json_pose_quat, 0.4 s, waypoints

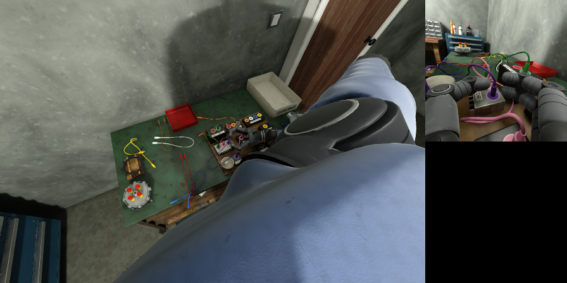R 455 -468 908, 58 80 -11, 81 -58 6, 20, tips 0 -22 158, 15 20 160, -15 20 160. Base. Head -39 58. Camera 107 -55 1742, 41 -33 -85, -63 -77 0
{"arm": {"position": [0.455, -0.468, 0.908], "rotation": [0.285, -0.652, -0.358, -0.604], "gripper": 0.020, "thumb": [0.000, -0.022, 0.158], "index": [0.015, 0.020, 0.160], "middle": [-0.015, 0.020, 0.160]}, "base": [0.000, 0.000, 0.000], "head": [-0.688, 1.012]}

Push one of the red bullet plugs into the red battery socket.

{"arm": {"position": [0.440, -0.484, 1.003], "rotation": [0.285, -0.653, -0.358, -0.604], "gripper": 0.022, "thumb": [0.000, -0.023, 0.158], "index": [0.015, 0.021, 0.160], "middle": [-0.015, 0.022, 0.160]}, "head": [-0.686, 1.012]}
